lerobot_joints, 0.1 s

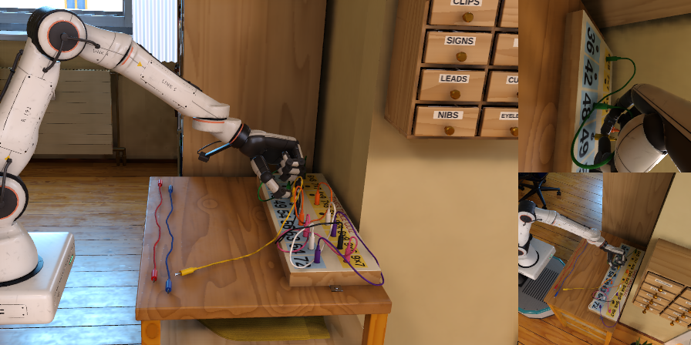R joints -25 18 108 -95 27 38, 728 175 837, 47 -54 -70, 76 65 1, 0, tips 23 54 154, 28 79 157, 9 64 89, -14 61 79, -31 59 72. Torso joints 332. Base. Camera 454 -1250 1438, 12 93 -35, 99 -11 5
{"j1.pos": -25.2, "j2.pos": 18.4, "j3.pos": 107.8, "j4.pos": -95.2, "j5.pos": 26.6, "j6.pos": 38.5, "grip.pos": 0, "thumb_x.pos": 23.4, "thumb_y.pos": 53.9, "thumb_z.pos": 154.3, "index_x.pos": 27.6, "index_y.pos": 79.3, "index_z.pos": 157.4, "middle_x.pos": 9.4, "middle_y.pos": 63.8, "middle_z.pos": 88.7, "ring_x.pos": -14.3, "ring_y.pos": 60.7, "ring_z.pos": 79.5, "little_x.pos": -31.2, "little_y.pos": 59.1, "little_z.pos": 72.3, "t1.pos": 332.0, "forward.pos": 0.0, "left.pos": 0.0, "turn_left.pos": 0.0}

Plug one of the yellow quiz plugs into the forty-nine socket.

{"j1.pos": -25.2, "j2.pos": 18.6, "j3.pos": 107.9, "j4.pos": -95.3, "j5.pos": 26.7, "j6.pos": 38.6, "grip.pos": 0, "thumb_x.pos": 26.8, "thumb_y.pos": 66.9, "thumb_z.pos": 147.9, "index_x.pos": 29.0, "index_y.pos": 65.7, "index_z.pos": 149.3, "middle_x.pos": 9.4, "middle_y.pos": 63.9, "middle_z.pos": 88.7, "ring_x.pos": -14.9, "ring_y.pos": 60.6, "ring_z.pos": 78.9, "little_x.pos": -30.4, "little_y.pos": 58.6, "little_z.pos": 72.9, "t1.pos": 331.8, "forward.pos": -0.1, "left.pos": 0.1, "turn_left.pos": 0.0}
